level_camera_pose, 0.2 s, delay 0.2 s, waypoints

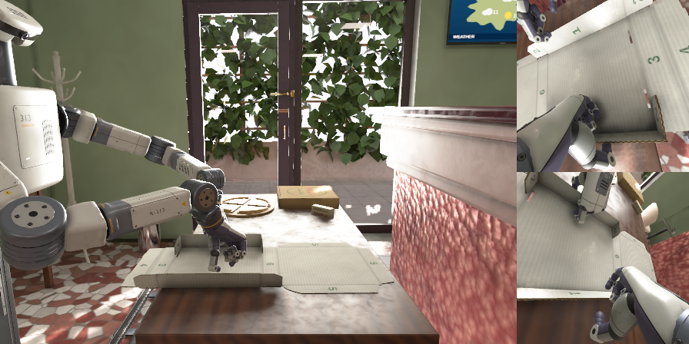R -88 405 828, 6 97 -23, 51 17 84, 28, tips 16 17 107, 16 77 108, 6 44 74, -9 40 66, -21 39 60. L -168 448 1099, -19 88 44, -37 -48 80, 27, tips 16 -17 107, 16 -75 108, 6 -44 74, -10 -40 66, -21 -39 60. Base. Camera 1282, 0 18 98, 100 1 0
R478601457506597477551517584028t500500500i500500500m500500500r500500500l500500500 L458612525481588544463452580027t500500500i500500500m500500500r500500500l500500500 B500500500

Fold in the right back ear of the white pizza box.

R507599456542591505551472582027m500500499r500501499l500500499 L458615525478586547464448578030t499499497i498487502r500500499
